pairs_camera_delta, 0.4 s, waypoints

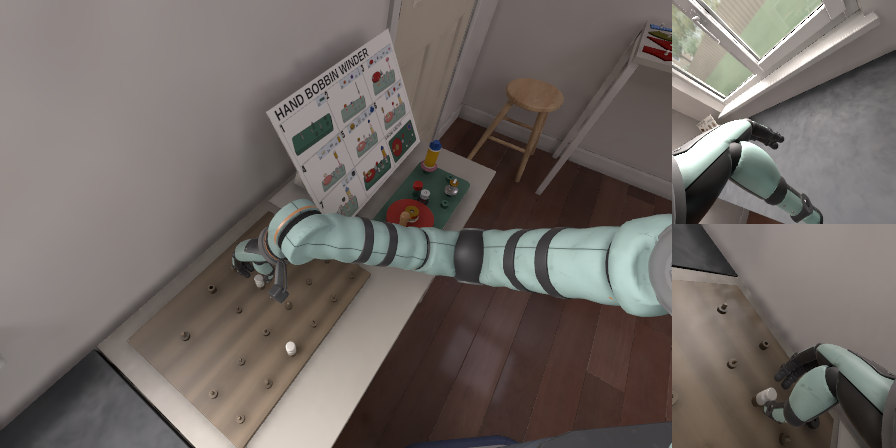R -146 93 622, -3 60 80, -91 -34 23, 25, tips 13 21 104, 20 58 105, 5 58 105. L -120 418 47, -3 61 79, 100 -5 7, 81, tips 13 10 103, 18 -89 104, 3 -90 105. Base. Camera 612, 3 -61 -79

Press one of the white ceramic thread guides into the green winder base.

R: position x=-1 y=+13 z=+16 rotation rx=+0.0 ry=-0.1 rz=+0.0 grip=-10 thumb thumb_x=+1 thumb_y=+5 thumb_z=-1 index index_x=+0 index_y=-2 index_z=-1 middle middle_x=+0 middle_y=-3 middle_z=-1 | L: position x=+0 y=+0 z=+0 rotation rx=-0.1 ry=+0.0 rz=+0.0 | base forward=+0 left=+0 turn_left=+0.0
